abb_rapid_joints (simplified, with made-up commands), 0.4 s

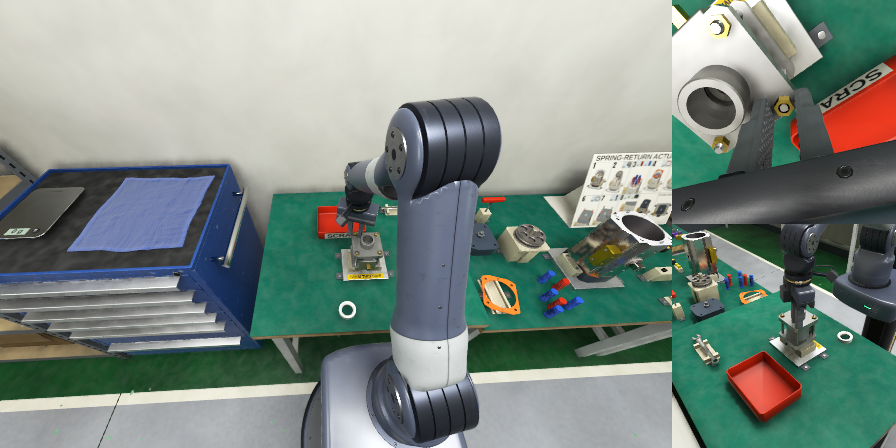R joints -8 36 92 0 51 -152, 492 64 144, 1 0 -100, 34 94 0, 20. Torso joints 532. Base. Head -3 50. Camera 18 150 753, 64 -3 -77, -5 -100 0
MoveAbsJ [-8.4,35.8,92.4,0.0,51.4,-151.6], v10, fine, tool0;
g_MoveTo 19.5;
Set_torso [531.6];
Set_base [0.0,0.0,0.0];
Set_head [-3.0,50.0];

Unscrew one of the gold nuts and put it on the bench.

MoveAbsJ [-8.5,35.8,92.1,-0.4,51.9,-100.1], v10, fine, tool0;
Set_base [-0.2,0.1,0.0];
Set_head [-2.9,49.9];
